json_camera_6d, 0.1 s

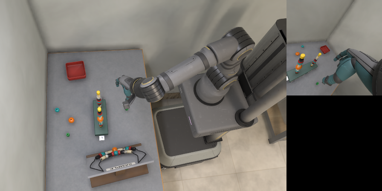R -79 -12 1005, -23 47 85, -50 -81 31, 41, tips 13 2 104, 13 76 105, 5 36 63. Base. Camera 1959, 11 -42 -90
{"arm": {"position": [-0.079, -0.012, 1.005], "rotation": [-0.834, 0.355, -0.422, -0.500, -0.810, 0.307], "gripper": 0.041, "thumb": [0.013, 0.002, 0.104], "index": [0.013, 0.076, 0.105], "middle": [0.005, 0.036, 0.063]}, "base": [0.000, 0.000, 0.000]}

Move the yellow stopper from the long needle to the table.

{"arm": {"position": [-0.093, -0.003, 1.006], "rotation": [-0.834, 0.355, -0.423, -0.500, -0.810, 0.307], "gripper": 0.025, "thumb": [0.013, 0.015, 0.104], "index": [0.013, 0.063, 0.105], "middle": [0.005, 0.036, 0.063]}, "base": [0.000, 0.000, 0.000]}
